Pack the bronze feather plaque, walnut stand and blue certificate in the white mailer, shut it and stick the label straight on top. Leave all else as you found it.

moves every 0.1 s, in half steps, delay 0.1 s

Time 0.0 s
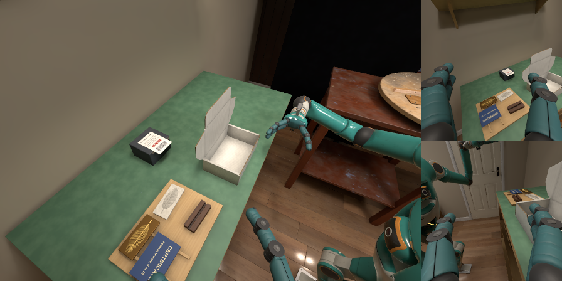C547 R576629372450507414414506550126t500425646i512574647m488574647e669645391 L504566266438507578577524559126t500575645i512426647m488426647e540627182

hold
B505499500
B516498500
B525496501
B526496501
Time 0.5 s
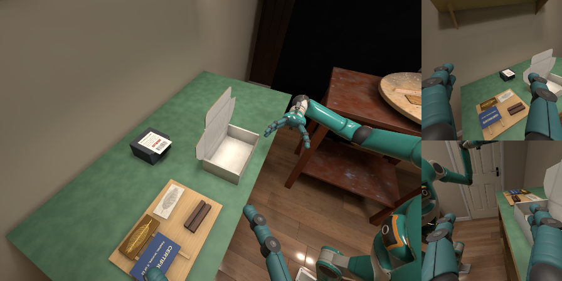C547 R573629374450507414414506550126t500425646i512574647m488574647e667645393 L501565268438506578577524559126t500575645i512426647m488426647e538626184

B516497500
hold
hold
hold
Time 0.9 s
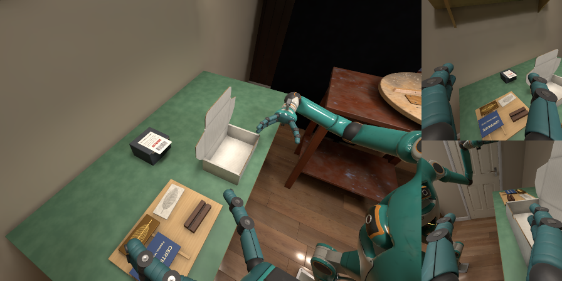C547 R568629379450507413414506550126t500425646i512574647m488574647e662645399 L496566273438507578577524559126t500575645i512426647m488426647e532626190

hold
hold
hold
hold
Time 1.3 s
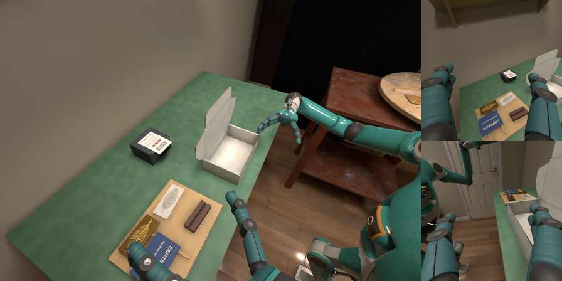C547 R568629379450507413414506550126t500425646i512574647m488574647e662645398 L497566273438507578577524559126t500575645i512426647m488426647e533626189

hold
hold
R497500504504502500500t500506500i500494500m500494500 L496498502499498507500
R495500507509506500500t500512500i500488500m500488500 L491494505496494518500
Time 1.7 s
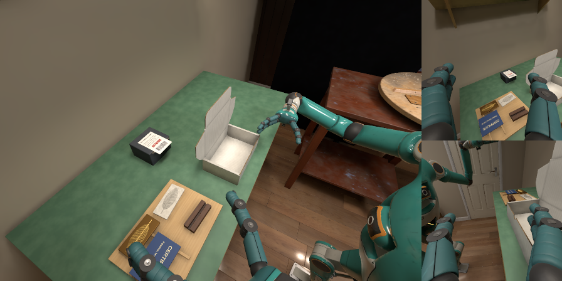C547 R568629379450507414414506550126t500425646i512573647m488573647e662645398 L496565273438506578577524559126t500575645i512426647m488426647e533627189

R488500513516510501500t500511500i500489500m500489500 L484488508492490533500
R485502519523514502500t500509499i500490499m500490499 L479484511490486547500
R479500522528516502500t500507500i500489500m500489500 L474482515489484557500
R479500524530518503500t500506500i500489500m500489500 L475482517485482564500
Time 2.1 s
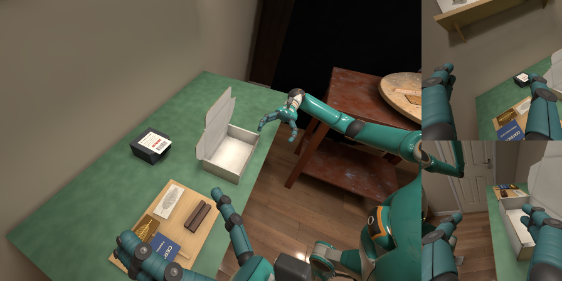C547 R566630382443518420418498557103t500439646i512559647m488559647e663642400 L492562274432493573561548563126t500575645i512426647m488426647e533628190

R480500526532518502500t500506500i500488500m500488500 L479484517483480564500
R481500525532518502500t500507500i500489500m500489500 L484486517481480565500
R479500524533518503500t500507500i500496500m500496500 L489486519481480564500
R480498526533518503500t500508500i500495500m500495500 L492490520478480563500
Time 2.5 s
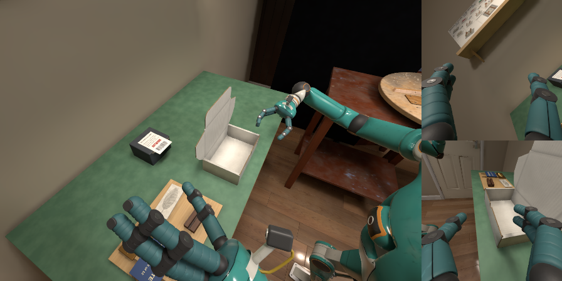C547 R561630388433535434426482565081t500447646i512545647m488545647e665637403 L488558278431468565521577560126t500575645i512426647m488426647e535633192

R482496527533516503500t500509500 L496492520478480563500
R482496527532516506500t500500499 L499496521477480561500
R482494527532516506500t500508499i500490499m500490499 L503498523475480562500
R485492528532514506500t500503500i500499500m500499500 L505502524473480563500
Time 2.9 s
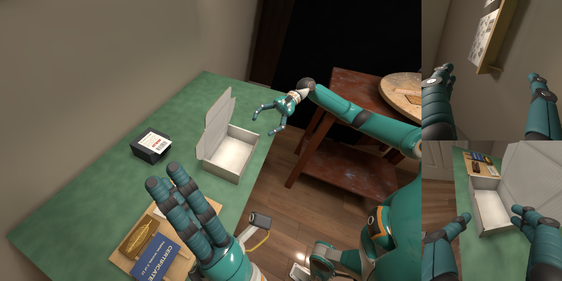C547 R556630394425546453436463567071t500453645i512542647m488542647e667632406 L488556283441449562473585545126t500575645i512426647m488426647e536638194

R486490530535514507500i500499500m500499500 L506506526472480561500
R486490530535514507500i500504500m500504500 L509508527472482559500
R488488529533512508500 L510512529472482561500
R488488529533510508500 L510518529472482561500
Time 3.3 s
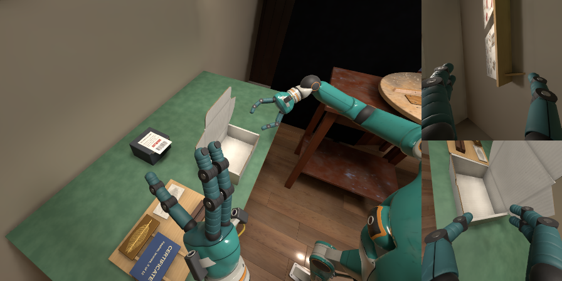C547 R553628401419552474444443560066t500457646i512540646m488540646e668627407 L490557289458438567431570521126t500575645i512426647m488426647e536640195

R487486527536510509500 L511522530472482559500
R488484526536510509500 L512526532472482559500
R490484525534510510500 L511530530470484560500
R490482525534508510500 L511532530470484560500
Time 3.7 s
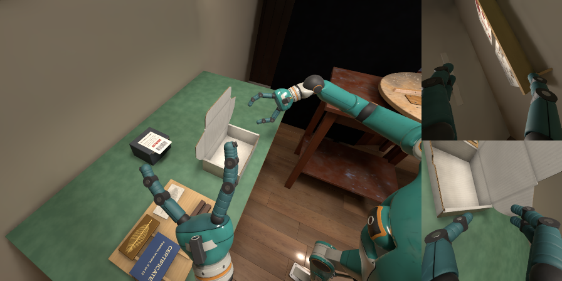C547 R550625407414551494453425547067t500457646i512541646m488541646e669624408 L493562296477439575406533498126t500575645i512426647m488426647e536642198

R490478525536508509500 L510536529470484560500
R491476522536508509500 L506540530469486558500
R493476521534506510500 L503546528467486559500
R492476520534504510500 L502550526467488559500e491490505
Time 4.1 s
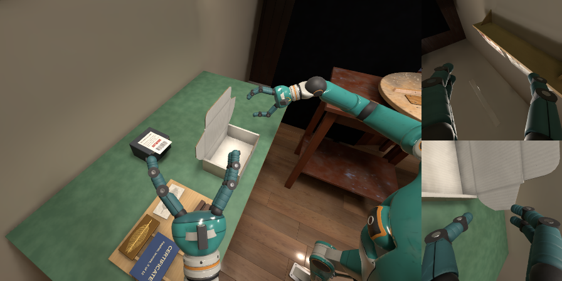C547 R548620412411545509459414530067t500457646i512541646m488541646e669623409 L495570302491449585401492485126t500575645i512426647m488426647e535641199

R492476520536504509500 L501552524467488559500
R494474519536504509500 L498554523467490559500
R495472516536504509500 L495558521465490560500
R494474514536502509500 L491560518465492560500
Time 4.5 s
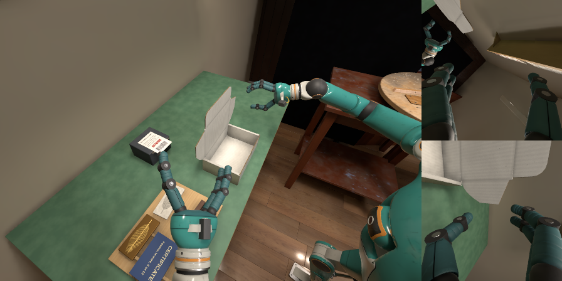C547 R546614418409533524467406503067t500457646i512541646m488541646e668622409 L495583308502473596421441485126t500575645i512426647m488426647e533638199

R493472513536502509500 L487562513464494558500
R495474512535502507500 L483562511462494557500
R495472507535500507500 L481564507462494557500
R496472504536500509500 L480564505462494557500
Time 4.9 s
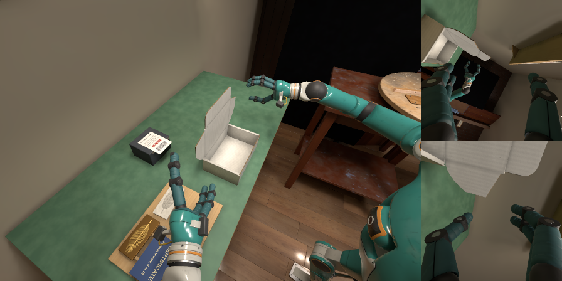C547 R545608420407520532472406478067t500457646i512541646m488541646e668623409 L492598311503502600456410503126t500575645i512426647m488426647e530631198

R496472504536500509500 L476564501461496556500
R496472504537498506500 L472562494458498555500
R496472502537498506500 L468560489456498556500
R496472500535498507500 L464560487455500554500
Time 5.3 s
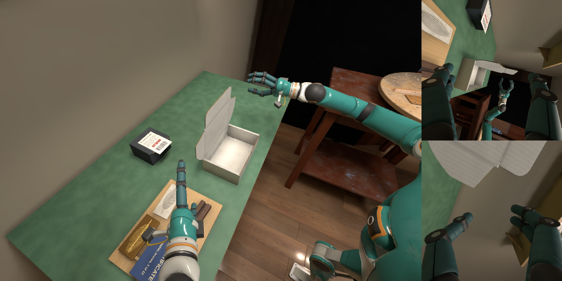C547 R544601421406506534478415453067t500457646i512541646m488541646e668624409 L486612311493531595496405530126t500575645i512426647m488426647e527622195

R495474498537498506500 L462558483455500552500
R496474497537498506500 L460556478455500552500
R498476496536496504500 L458552474454500550500
R497478495536496504500 L457548472451500549500
